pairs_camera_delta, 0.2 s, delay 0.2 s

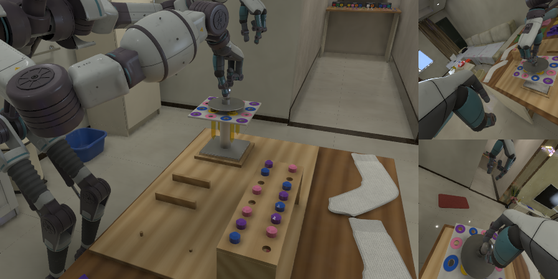R 57 -162 1040, -1 89 45, 67 -33 66, 8, tips 10 37 153, 33 76 155, 9 55 87. L 163 -389 1254, 1 89 45, -63 -34 70, 17, tips 22 -32 153, 23 -85 155, 9 -54 93. Base. Camera 571, -1 -89 -45

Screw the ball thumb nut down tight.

R: position x=+0 y=-1 z=+0 rotation rx=+0.0 ry=+0.1 rz=+0.0 grip=-8 thumb thumb_x=+13 thumb_y=+2 thumb_z=-1 index index_x=-9 index_y=-3 index_z=-1 middle middle_x=+0 middle_y=+0 middle_z=+0 | L: position x=+0 y=+0 z=+0 grip=-1 thumb thumb_x=+0 thumb_y=+0 thumb_z=+0 index index_x=+0 index_y=+0 index_z=+0 middle middle_x=+0 middle_y=+0 middle_z=+0 | base forward=+0 left=+0 turn_left=+0.0
